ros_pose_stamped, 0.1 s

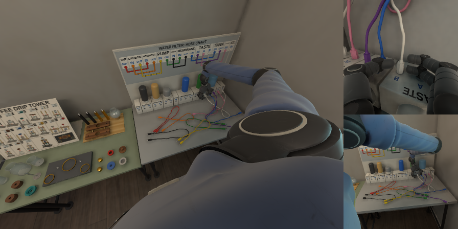R 664 -848 56, -4 -32 -95, 23 92 -32, 27, tips 0 -26 158, 15 24 160, -15 24 160. Base. Head -34 52. Camera 118 -54 904, 51 -35 -79, -57 -82 0
pose: {position: {x: 0.6637, y: -0.8478, z: 0.0561}, orientation: {x: 0.117, y: 0.980, z: -0.162, w: 0.001}}
gripper: {position: 0.0268}
thumb: {thumb_x: 0.0000, thumb_y: -0.0256, thumb_z: 0.1582}
index: {index_x: 0.0152, index_y: 0.0238, index_z: 0.1597}
middle: {middle_x: -0.0152, middle_y: 0.0237, middle_z: 0.1601}
base: {forward: 0.0000, left: 0.0000, turn_left: 0.000}
head: {pan: -0.601, tilt: 0.901}

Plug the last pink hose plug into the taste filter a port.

pose: {position: {x: 0.6535, y: -0.8384, z: 0.0745}, orientation: {x: 0.115, y: 0.980, z: -0.160, w: 0.002}}
gripper: {position: 0.0257}
thumb: {thumb_x: 0.0000, thumb_y: -0.0251, thumb_z: 0.1581}
middle: {middle_x: -0.0152, middle_y: 0.0238, middle_z: 0.1602}
base: {forward: -0.0001, left: 0.0000, turn_left: 0.000}
